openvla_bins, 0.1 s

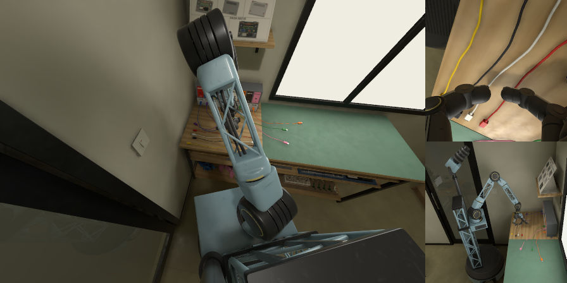R 142 -34 1011, 19 62 76, -32 -69 65, 14, tips 0 -20 158, 30 125 157, 0 17 160, -30 122 159. Base. Camera 1627, 0 -58 -82

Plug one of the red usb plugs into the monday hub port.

128 129 129 128 128 128 24 128 128 128 128 128 128 128 128 128 128 128 128 128 128 128
